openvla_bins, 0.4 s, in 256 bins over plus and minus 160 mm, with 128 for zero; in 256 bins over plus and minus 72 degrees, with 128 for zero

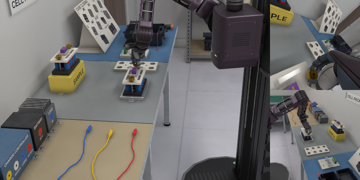R 9 -115 1702, 5 89 46, -28 -43 86, 18, tips 11 24 104, 21 55 105, 4 55 105, -9 35 47, -18 35 43. Base. Camera 1562, -5 -89 -46

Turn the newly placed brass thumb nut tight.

129 128 128 129 145 137 10 129 129 128 128 128 128 128 128 128 128 128 128 128 128 128 128 128 128
